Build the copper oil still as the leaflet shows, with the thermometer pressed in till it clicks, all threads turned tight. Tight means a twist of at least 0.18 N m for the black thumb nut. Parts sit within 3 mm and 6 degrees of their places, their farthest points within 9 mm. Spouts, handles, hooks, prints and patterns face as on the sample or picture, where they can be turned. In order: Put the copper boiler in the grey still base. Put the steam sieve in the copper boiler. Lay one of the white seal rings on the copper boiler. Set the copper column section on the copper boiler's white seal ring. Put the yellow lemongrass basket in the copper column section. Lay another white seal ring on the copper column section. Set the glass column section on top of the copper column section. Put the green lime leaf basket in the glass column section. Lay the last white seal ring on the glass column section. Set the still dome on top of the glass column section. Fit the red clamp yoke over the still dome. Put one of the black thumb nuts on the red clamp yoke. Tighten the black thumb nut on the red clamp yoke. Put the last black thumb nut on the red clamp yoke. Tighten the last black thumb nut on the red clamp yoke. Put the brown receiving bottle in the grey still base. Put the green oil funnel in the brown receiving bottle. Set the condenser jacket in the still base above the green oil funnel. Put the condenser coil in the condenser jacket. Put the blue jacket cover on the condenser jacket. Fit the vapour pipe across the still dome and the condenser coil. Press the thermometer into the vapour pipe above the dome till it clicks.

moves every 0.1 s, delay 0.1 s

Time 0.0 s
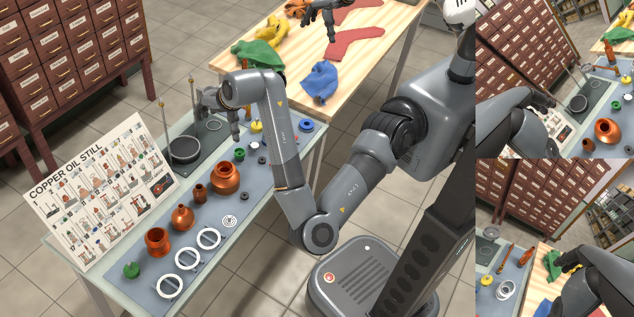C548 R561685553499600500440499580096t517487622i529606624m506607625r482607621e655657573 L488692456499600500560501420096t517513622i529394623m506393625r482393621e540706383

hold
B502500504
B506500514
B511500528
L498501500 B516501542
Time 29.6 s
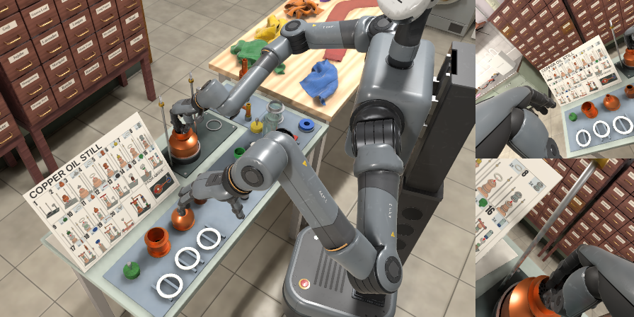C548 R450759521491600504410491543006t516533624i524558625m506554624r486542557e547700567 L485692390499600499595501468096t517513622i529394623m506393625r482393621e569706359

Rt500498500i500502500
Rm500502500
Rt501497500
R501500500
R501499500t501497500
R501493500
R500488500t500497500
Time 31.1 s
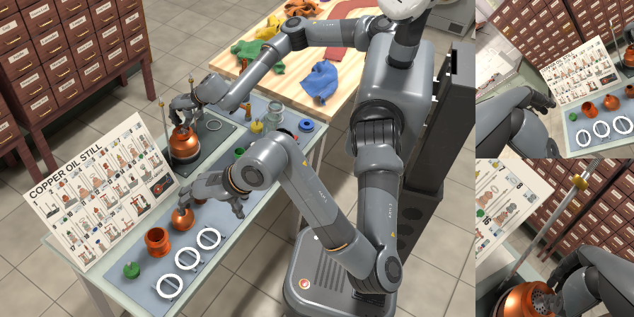C548 R450753521491600504410491543009t517534623i525560624m506559625r487540566e547698568 L485692390499600499595501468096t517513622i529394623m506393625r482393621e569706359

Rr500500501 Lm500530495r502525501
Li500501500m500553475r505554485
Lm500553454r505560459
Lm500532457r503541447
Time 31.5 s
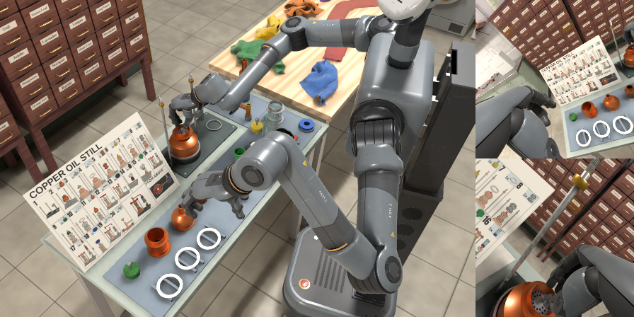C548 R450753521491600504410491543009t517534623i525560624m506559625r487540567e547698568 L485692390499600499595501468081t517513622i529395624m506436611r486433616e569706359

Lm500511474
Lm500502491
Lr500500494
R500497500 L499503500t500497501i499508502
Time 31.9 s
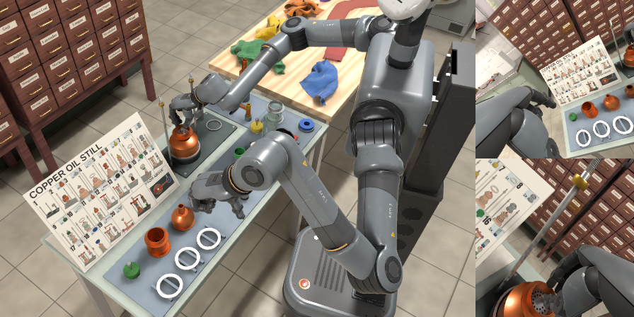C548 R450753521491600504410491543009t517534623i525560624m506559625r487540567e547698568 L485692390499600499595501468071t517513622i529395623m506456576r487460569e569706359

R500485501500498500500 L495515499t500492502i499514502
R500470501500495499500e501484509 L490528498500501500500t500489502i499516499
R500458500500492499500e501478511 L485539497500502500500t500490501i499511495
R500450500500491499500e501474511 L482547496500502500500t500490498i499510489
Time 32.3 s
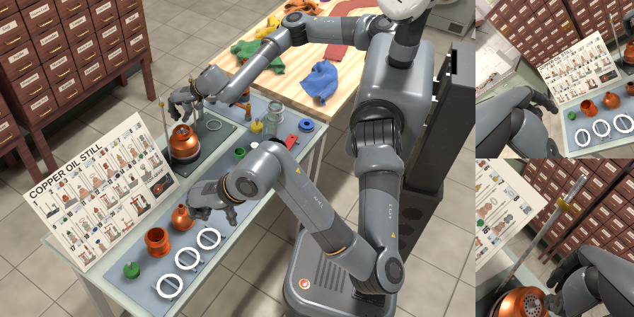C548 R450742522492600503407491537009t517534623i525560624m506559625r487540567e547692571 L481704390500600500594500466052t517503624i527412623m506456575r487460567e572710361

R500448500500491499500e501475509 L482549496500502501500t500490493i499511486
R500447500499491499500e502475508 L482550497500502501500t500489488i499511489
R502448502499491499500e503476508 L482550497t500488486i499510494
R506449505500491499500e505475510 L481550497500502501500t500489489i499509498
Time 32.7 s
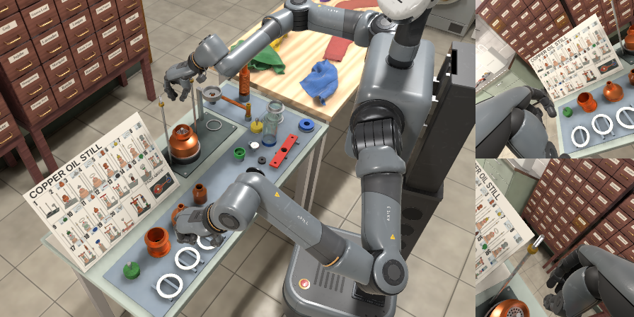C548 R451721522492600501404492525009t517534623i525560624m506559625r487540567e548683574 L473723388500600500593500464033t517490616i527424610m506456575r487460567e574714362

R513451510500491499500 L481551497500502501500t500489494i499508499
R520456515500490499500 L481550497500502501500t500490498
R529466521500490498500 L482549497t500490500i500505500
R536476527500491498500 L482549497500502500500t501496499i500505498m500500499r500500499
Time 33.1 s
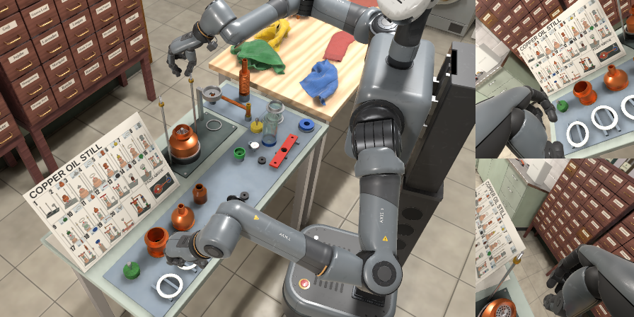C548 R460699528494600501401494509009t517534623i525560624m506559625r487540567e556673584 L464748386500600500592500461014t517476608i526434609m506456575r487460567e573720366

R539487530500491499500 L482549497t500503500i500502500m500500499r500499500
R541496531500491499500 L481550498499502501500t500501500m500500501r500500501
R542503532500491498500e547497528 L482550498t499498500m500500501r500500501
R542506532500491498500e552494525 L486547498500501501500t500496500
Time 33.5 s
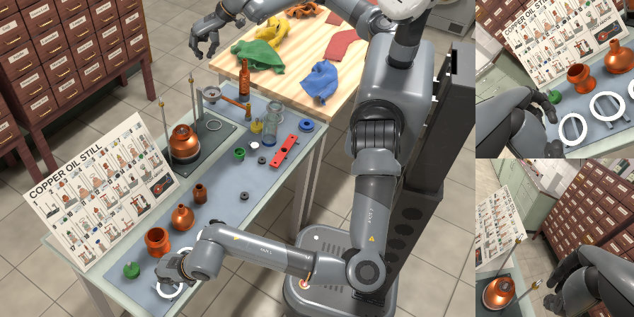C548 R477696542495600500400495495009t517534623i525560624m506559625r487540567e575671598 L456771385500600499591500458012t517475608i526436608m506456575r487460567e566725370

R542507531500491498500 L492536498500501501500t500496499i499504499m500500499r500500499
R542506531500491498500 L497525499t501489496i499511495m500500497r500500497
R543505532500491498500 L500513500t500497499i500502499m500500499r500500499
R543505532500491498500 L500504500t500501501i500496502m500500501r500500501
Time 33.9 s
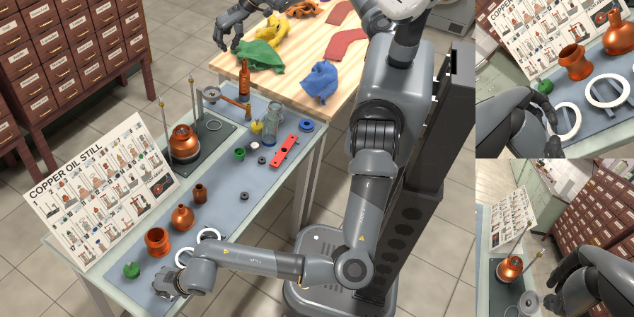C548 R496698555496600500402496480009t517534623i525560624m506559625r487540567e599667605 L454782384500600500590500457000t518467605i525443605m506456573r487460565e564728373

R543502531500491498500 L500501500
R543500529500491498500 Lm500500501
R545503524500491498500
R548507518500490499500
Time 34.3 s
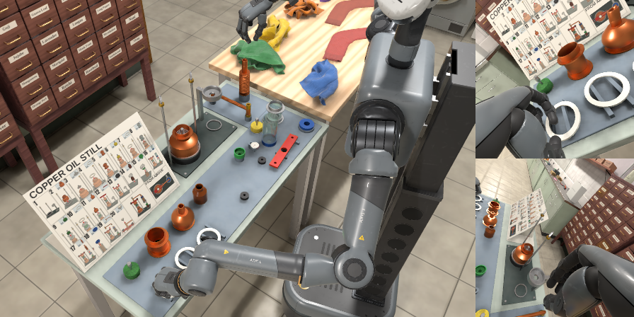C548 R515699568498600501406498467009t517534623i525560624m506559625r487540567e625655600 L454783384499600499590500457008t517471607i525436609m506456575r487460567e564728373

R550510513500491499500
R550512510500492498500e544478467
R549513508500492498500e539488469
R546514508499494499500e533484464
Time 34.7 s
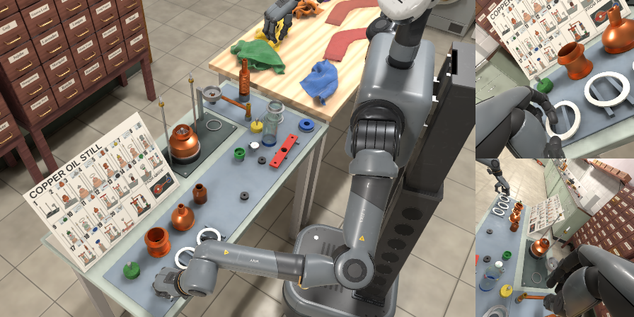C548 R537704572499600501411499454009t517534623i525560624m506559625r487540567e646644585 L454783384499600500590500457008t517471607i525436609m506456575r487460567e564728373

R536511506499497499500e519473461
R525507504e506471465
R512504502e501482480
R504502501e499493493
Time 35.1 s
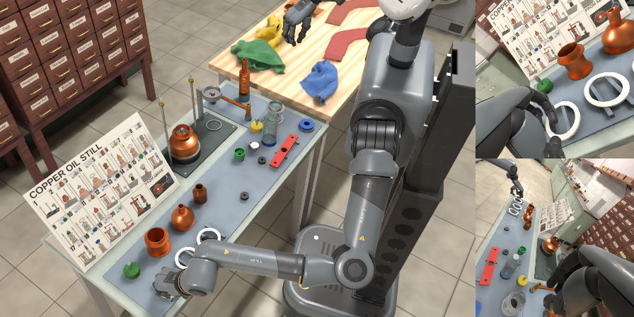C548 R549708574499600501413499451009t517534623i525560624m506559625r487540567e651635573 L454783384499600499590500457008t517471607i525436609m506456575r487460567e564728373

hold
hold
hold
hold
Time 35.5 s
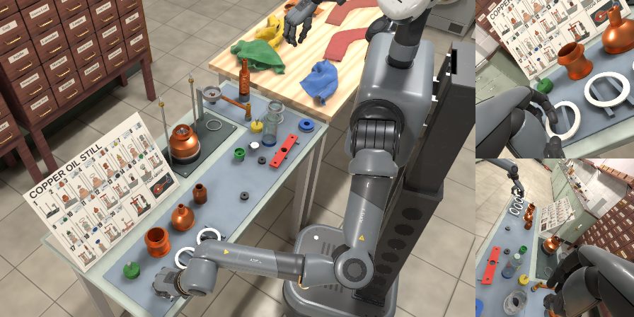C548 R549708574499600500413500451009t517534623i525560624m506559625r487540567e651633571 L454783384499600499590500457008t517471607i525436609m506456575r487460567e564728373

L500505499
L499508499
L499509500
L500509500
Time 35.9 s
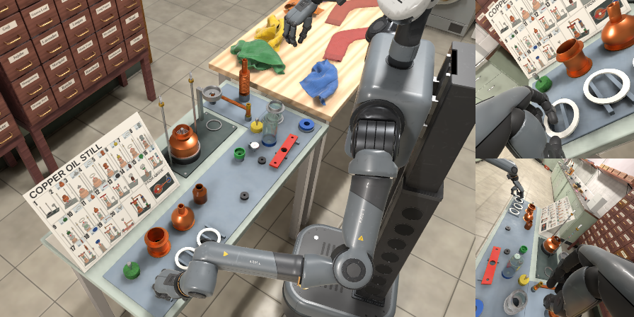C548 R549708574500600500413500452009t517534623i525560624m506559625r487540567e651633571 L453786384499600499590500457008t517471607i525436609m506456575r487460567e563729374

L500509500
L500508500
L500505500
hold
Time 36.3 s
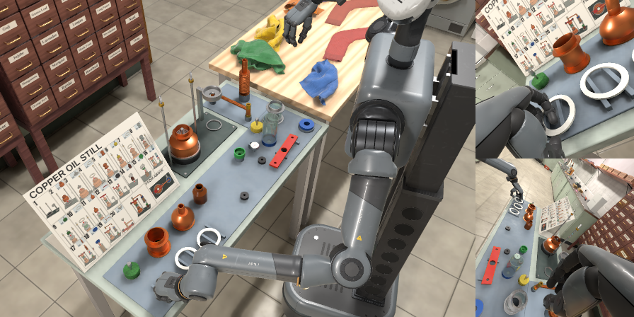C548 R549708574500600500413500452009t517534623i525560624m506559625r487540567e651633571 L453789384499600499590500457008t517471607i525436609m506456575r487460567e563730375

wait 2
Lt500495500i500505500
hold
Li500505500
Li500505500
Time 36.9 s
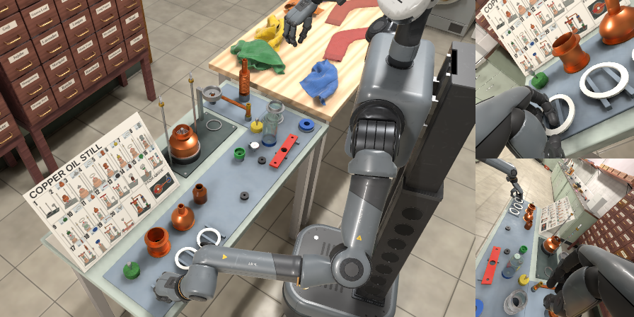C548 R549708574500600500413500452009t517534623i525560624m506559625r487540567e651633571 L453789384499600499590500457002t517467607i525440609m506456575r487460567e563730375

Lt500499500i500505500
Lt500498500i500505500
Lt500497500i500505500
Lt500496500i500506499
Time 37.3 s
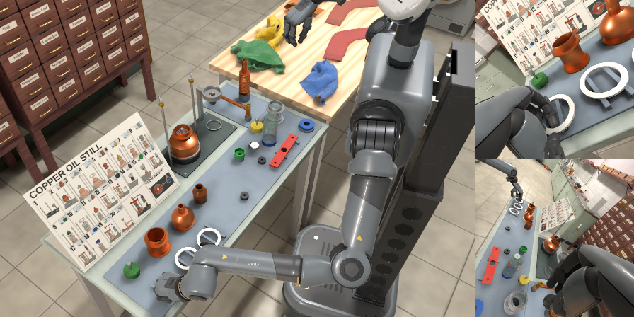C548 R549708574500600500413500452009t517534623i525560624m506559625r487540567e651633571 L453789384499600499590500457000t517466608i525445610m506456575r487460567e563730375

Lt500495500i500506499
Lt500498499i500503498
Lt501495497i500506496m500500498r500500498
Lt501494497i500507496m500500497r500500497
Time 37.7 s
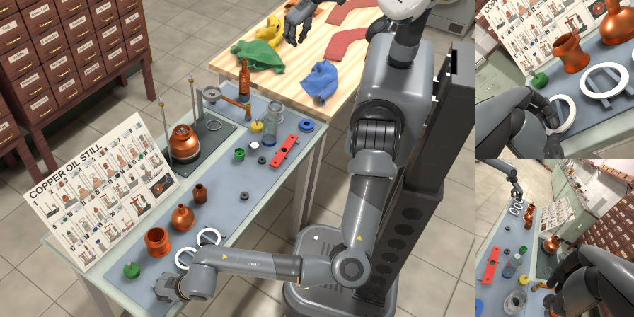C548 R549708574500600500413500452009t517534623i525560624m506559625r487540567e651633571 L453789384499600499590500457000t517466609i524446611m506456575r487460567e563730375

hold
Lm500500497r500500497
Lm500500497r500500497
Lm500500497
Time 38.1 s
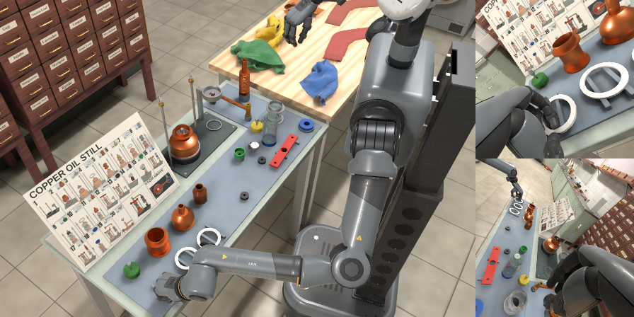C548 R549708574500600500413500452009t517534623i525560624m506559625r487540567e651633571 L453789384499600499590500457000t517465608i524447610m506456571r487460563e563730375

Lm500500497r500500497
L500498500m500500497
L500494500m500500497r500499497
L500489500m500500497
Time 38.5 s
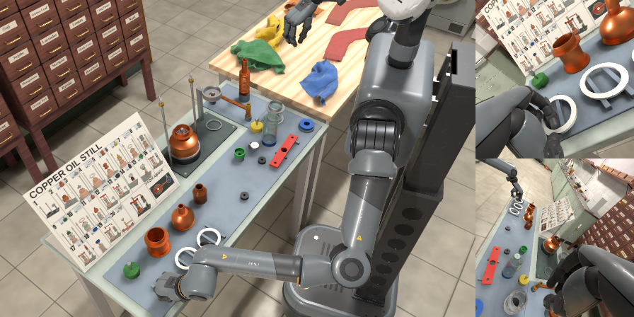C548 R549708574500600500413500452009t517534623i525560624m506559625r487540567e651633571 L453788384499600499590500457000t517465608i524447611m506456567r487459560e563729375

L500483500m500499498
L500478499r500499499
L500474500
L500474500
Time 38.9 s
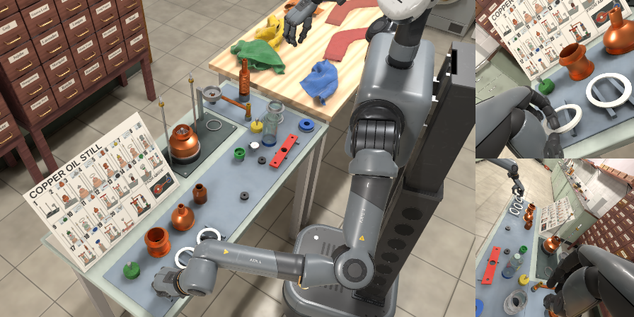C548 R549708574500600500413500452009t517534623i525560624m506559625r487540567e651633571 L454779384499600499590500457000t517465608i524447611m506455565r487458558e564727372

L499476500
L500483500
L500491500
L500497500
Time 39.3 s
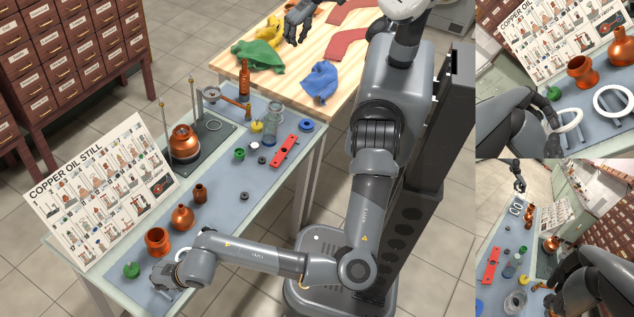C548 R549708574500600500413500452009t517534623i525560624m506559625r487540567e651633571 L453771384499600499590500457000t517465608i524447611m506455565r487458558e564725371

hold
hold
hold
L509495510
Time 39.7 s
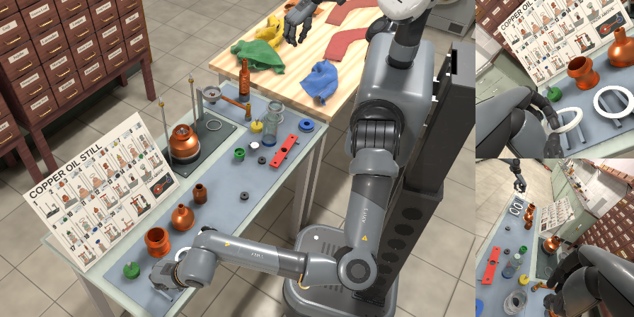C548 R549708574500600500413500452009t517534623i525560624m506559625r487540567e651633571 L453771384499600499590500457000t517465608i524447611m506455565r487458558e564725371

L518491522500499500500
L525487531
L529484538500498500500
L529483541
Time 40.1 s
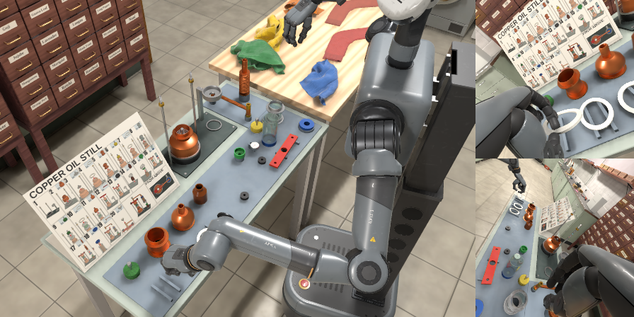C548 R549708574500600500413500452009t517534623i525560624m506559625r487540567e651633571 L464766397499600499591501459000t517465608i524447611m506455565r487458558e573726370

L525484543501498500500
L520485546
L516486548500498499500
L511486550
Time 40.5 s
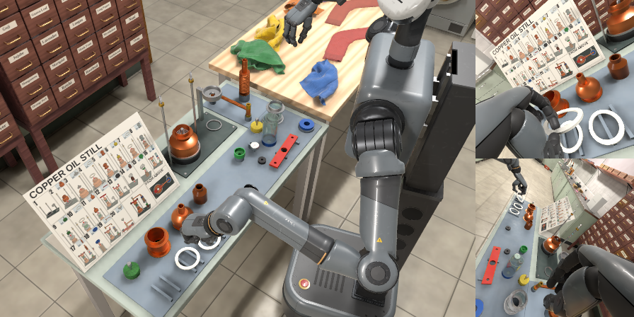C548 R549708574500600500413500452009t517534623i525560624m506559625r487540567e651633571 L473759417499600499592501462000t517465608i524447611m506455565r487458558e576729372

L508486551500499500500
L505486551501498500500
L503487551
L501487552500499499500
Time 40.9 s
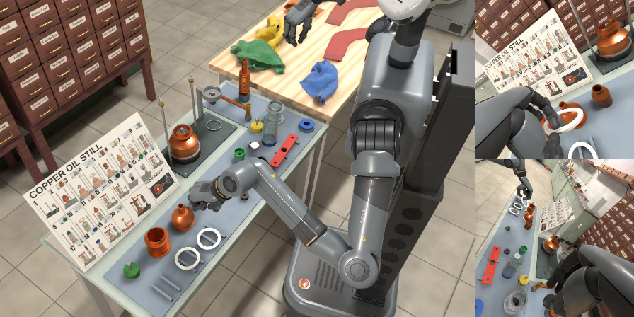C548 R549708574500600500413500452009t517534623i525560624m506559625r487540567e651633571 L475753437499600500593501464000t517465608i524447611m506455565r487458558e569732376

L499488552500498499500
L498488552501498500500
L497488552
L496488551500499500500
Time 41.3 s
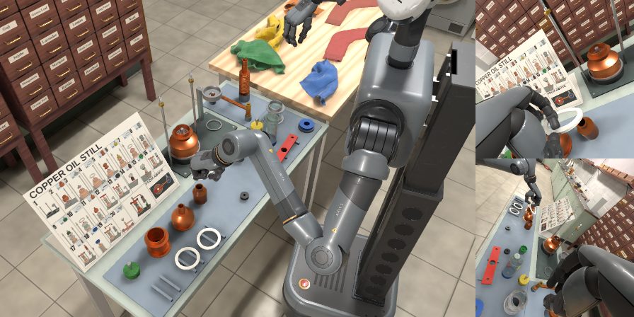C548 R549708574500600500413500452009t517534623i525560624m506559625r487540567e651633571 L474747463499600500594501467000t517465608i524447611m506455565r487458558e549736389

L495489552500498500500
L494490552501498500500
L493491552
L491492551500499500500
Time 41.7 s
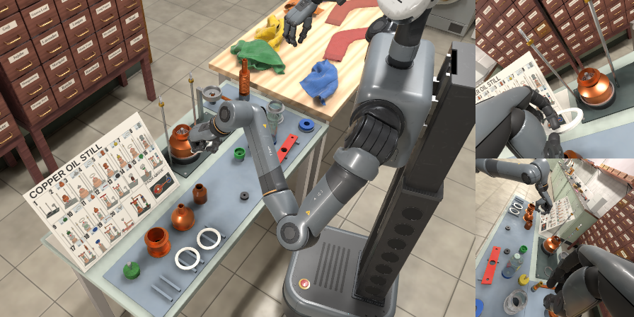C548 R549708574500600500413500452009t517534623i525560624m506559625r487540567e651633571 L471743486500600500595500470000t517465608i524447611m506455565r487458558e533737408

L487493550500498500500
L482497549501498500500
L476502545501498501500
L469510537
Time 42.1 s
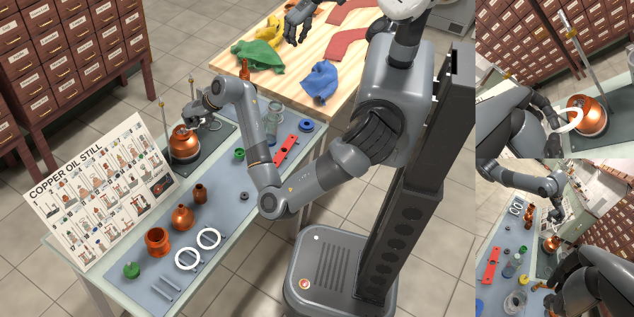C548 R549708574500600500413500452009t517534623i525560624m506559625r487540567e651633571 L463742508500600500596500473000t517465608i524447611m506455565r487458558e523732427

L466516530
L475519518
L486519508
L494513502
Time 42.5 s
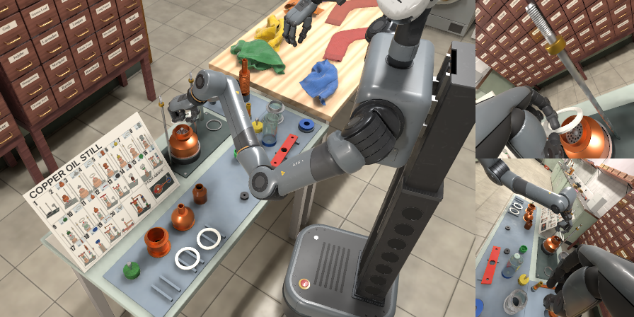C548 R549708574500600500413500452009t517534623i525560624m506559625r487540567e651633571 L452749517500600500596500473000t517465608i524447611m506455565r487458558e520728435

hold
L500501499
L500501499
hold
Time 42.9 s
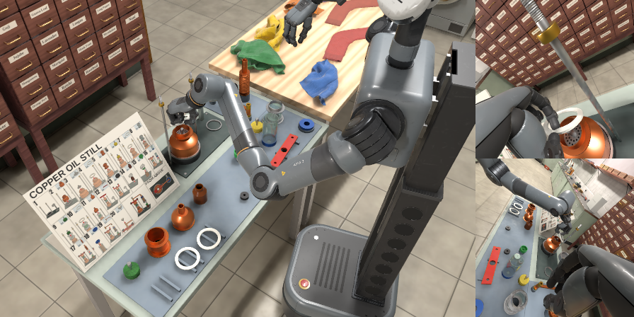C548 R549708574500600500413500452009t517534623i525560624m506559625r487540567e651633571 L452750517499600501596501473000t517465608i524447611m506455565r487458558e520729435

hold
L498505498499499500500
L497510497
L499512498
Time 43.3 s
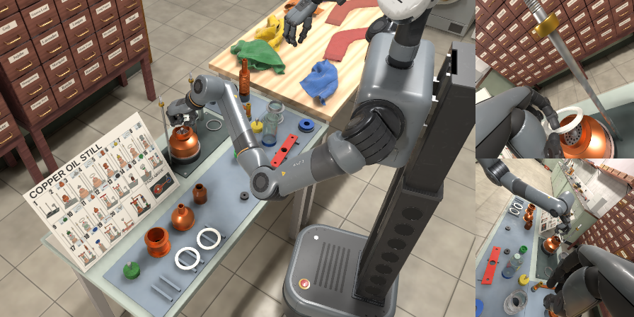C548 R549708574500600500413500452009t517534623i525560624m506559625r487540567e651633571 L451753516499600500596501474000t517465608i524447611m506455565r487458558e521729435

L500513498
L502512497
L504511496
L506510495e503504492
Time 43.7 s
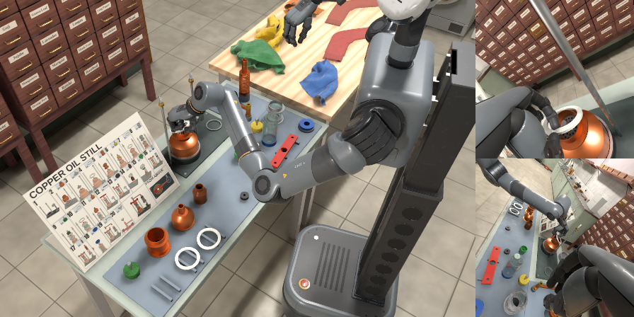C548 R549708574500600500413500452009t517534623i525560624m506559625r487540567e651633571 L452758515499600500596501474000t517465608i524447611m506455565r487458558e523731433

L506509495
L503505496
hold
hold
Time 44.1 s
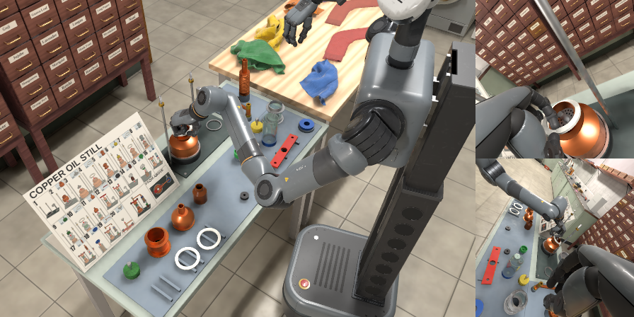C548 R549708574500600500413500452009t517534623i525560624m506559625r487540567e651633571 L453760514499600500596501474000t517465608i524447610m506455565r487458558e523732431

hold
Lt501495498i500505497m500500501r500500501
Lt501498499i500500498m500501504r500501504
Lt500501499i500495498m500500506r500502507
Lt501502500i501493499m500500506r500502507
Lt500502500i500494500m500500506r500501505
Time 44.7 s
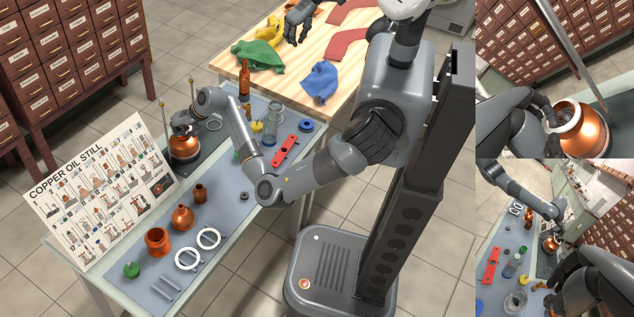C548 R549708574500600500413500452009t517534623i525560624m506559625r487540567e651633571 L454761514499600500596501474000t517466608i525444609m506456570r487460563e523732431

hold
Li500499500
hold
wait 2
L500495500
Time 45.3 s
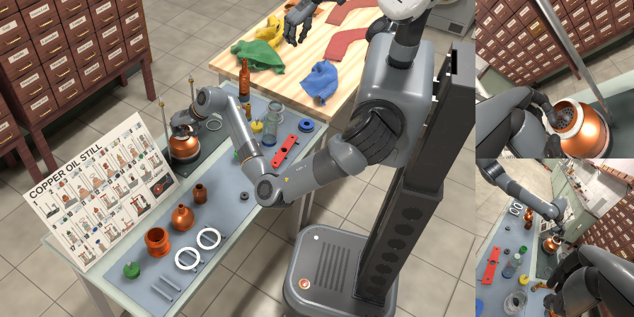C548 R549708574500600500413500452009t517534623i525560624m506559625r487540567e651633571 L453761514499600500596501474003t517468608i525440609m506456574r487460566e523732431

L500487500
L500479500
L500475500
L500475500
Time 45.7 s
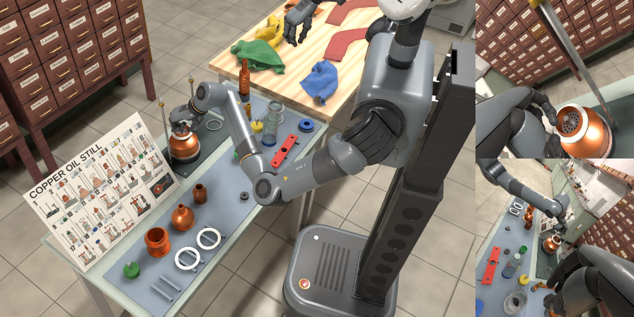C548 R549708574500600500413500452009t517534623i525560624m506559625r487540567e651633571 L453752514499600500596501474003t517468608i525440609m506456574r487460566e522731432

L500479500
L500487500
hold
L500499500
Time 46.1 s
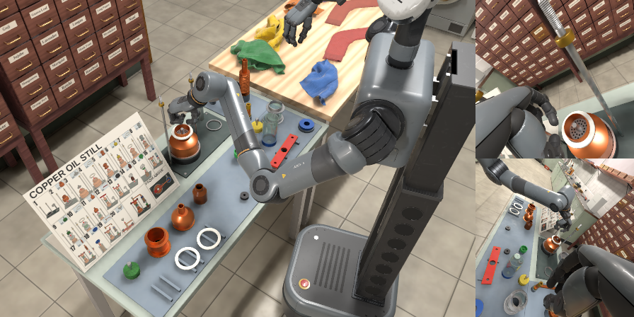C548 R549708574500600500413500452009t517534623i525560624m506559625r487540567e651633571 L453746514499600500596501474003t517468608i525440609m506456574r487460566e520729433

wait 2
Lt500500501i500499502m500500501
Lt499508508i501490511m500499512
Lt500520515i502473517m500485535
Lt500537514i503461512m500463546
Lt501535507i503467503m500442537
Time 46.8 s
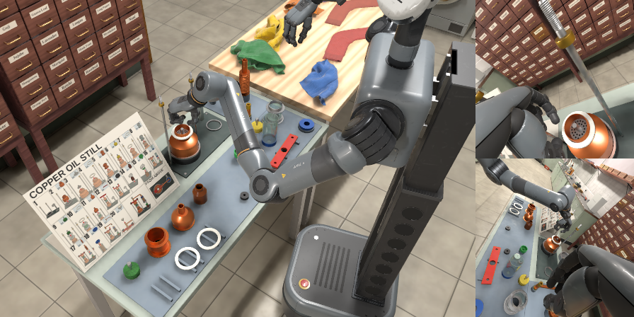C548 R549708574500600500413500452009t517534623i525560624m506559625r487540567e651633571 L453746514499600500596501474017t516475616i526428621m506455588r487460566e520729433

Lt500526499i502483498m500455516
Li501492498m500472502
Lm500488499
Lm500493500
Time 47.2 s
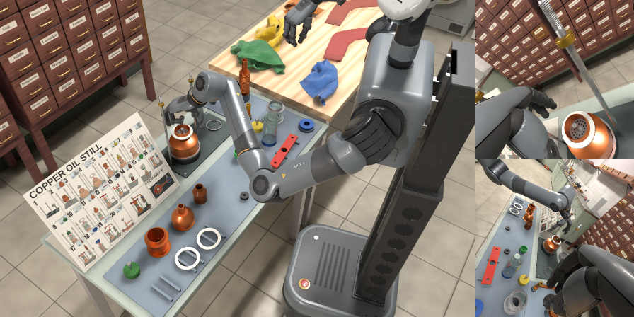C548 R549708574500600500413500452009t517534623i525560624m506559625r487540567e651633571 L453746514499600500596501474096t517512622i529395624m506398624r487460566e520729433

hold
L503499495t500498501i500503501m500502500
L508497484
L514494472
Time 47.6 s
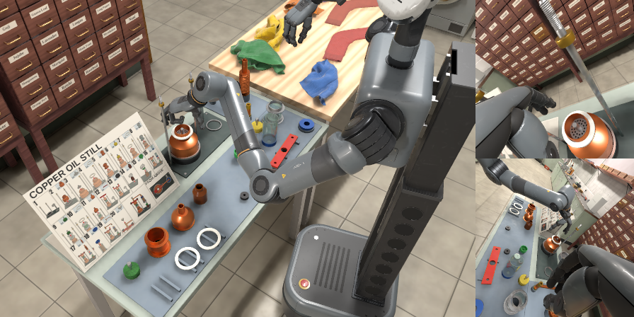C548 R549708574500600500413500452009t517534623i525560624m506559625r487540567e651633571 L454746512499600500596501474096t516512622i529395624m506395625r487460566e521730430

L520492463500501500500e511509466
L521492457500502500500
L517494453500502499500
L511497452500503499500
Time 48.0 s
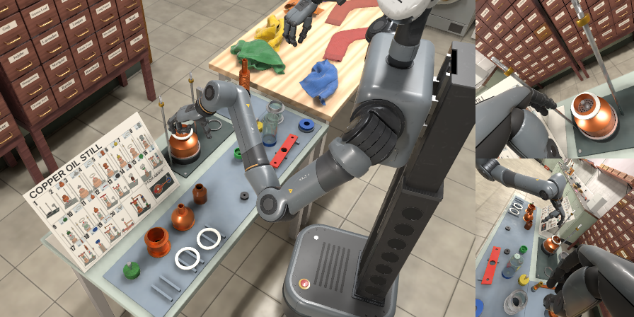C548 R549708574500600500413500452009t517534623i525560624m506559625r487540567e651633571 L463743495498600500596502472096t517511623i529396624m506396625r487460566e528734414

L503499451
L496501450499503500500
L490504451499503500500
L486506453500502499500
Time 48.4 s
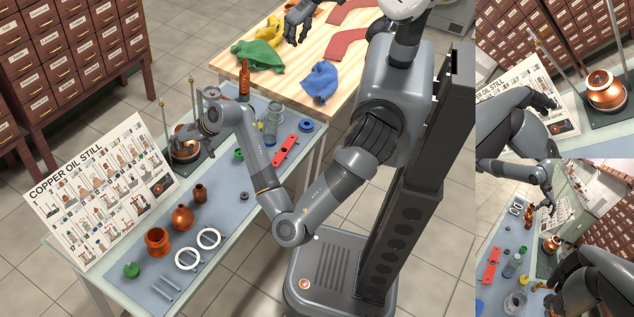C548 R549708574500600500413500451009t517534623i525560624m506559625r487540567e651633571 L463743474498600500595501468096t517510623i529396624m506396625r487460566e536735398

L483507454500502499500
L480508454500503500500
L478509455500503500500
L478510456499502500500
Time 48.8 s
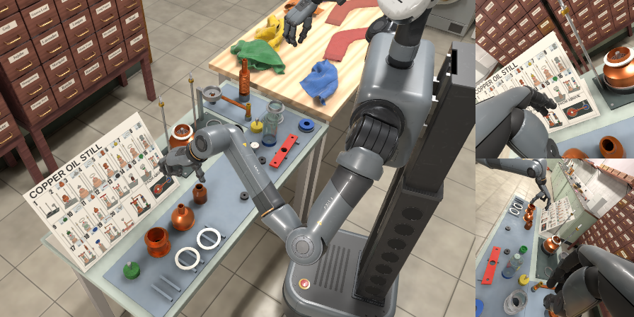C548 R549708574500600500413500452009t517534623i525560624m506559625r487540567e651633571 L456746453499600500593501464096t517510623i529396624m506396625r487460566e542732388

L477510457499502500500
L477511458500503500500
L476513458500503501500
L476518463500502501500
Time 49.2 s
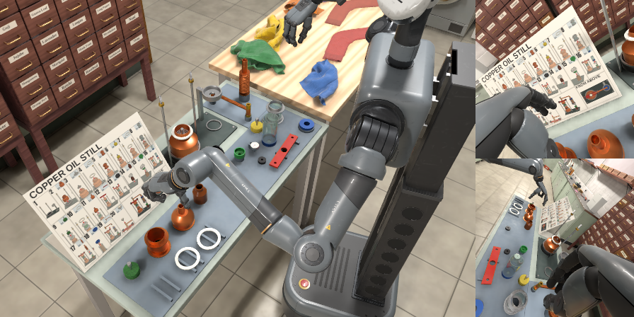C548 R549708574500600500413500452009t517534623i525560624m506559625r487540567e651633571 L446751434500600500591500460096t517510623i529396624m506396625r487460566e544728383

L477526472500502500500
L482530483
L491527493
L498519499
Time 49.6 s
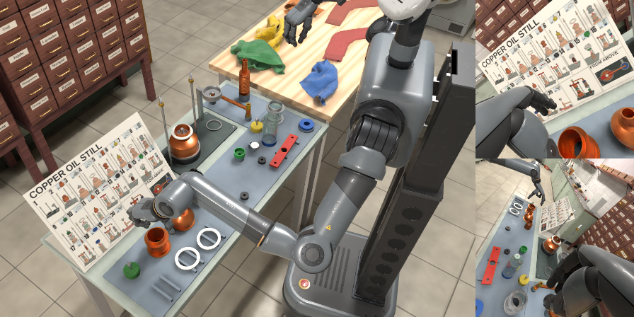C548 R549708574500600500413500452009t517534623i525560624m506559625r487540567e651633571 L437762423500600500590500457096t517510623i529396624m506396625r487460566e542728384

L501510501
hold
hold
L500500500
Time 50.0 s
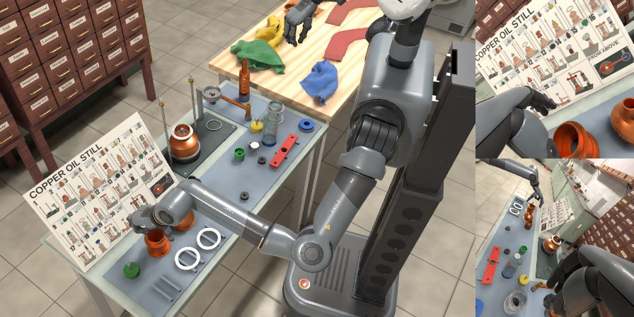C548 R549708574500600500413500452009t517534623i525560624m506559625r487540567e651633571 L437766423499600500590500457096t517510623i529396624m506396625r487460566e543729385

hold
hold
L500508500t500491501i499507500m500505500
L500516500
L501519500m500505500
